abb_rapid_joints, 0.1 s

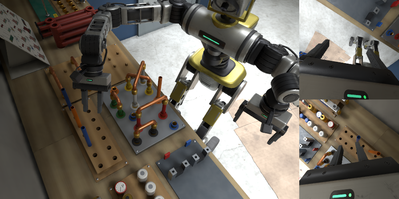R joints 95 31 -76 73 -94 77 7, 616 -126 1042, 42 30 -86, 58 -82 -1, 36. L joints 111 75 -81 122 -69 111 -129, 320 310 1043, 0 0 -100, 0 -100 0, 110. Torso joints 352. Base. Camera 827 283 1682, -46 -37 -81, -66 75 4
T_ROB_R: MoveAbsJ [95.3,31.1,-75.8,72.9,-93.9,76.8,7.1], vmax, fine, tool0;
T_ROB_R: g_MoveTo 36.2;
T_ROB_L: MoveAbsJ [110.5,75.3,-81.2,122.0,-69.4,111.0,-129.0], vmax, fine, tool0;
T_ROB_L: g_MoveTo 110.0;
Set_torso [352.2];
Set_base [0.0,0.0,0.0];

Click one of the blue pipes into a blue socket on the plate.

T_ROB_R: MoveAbsJ [94.3,25.4,-78.1,62.4,-98.2,74.0,10.1], vmax, fine, tool0;
T_ROB_L: MoveAbsJ [110.5,75.3,-81.1,122.0,-69.4,111.0,-129.0], vmax, fine, tool0;
Set_base [-0.1,-0.1,0.0];
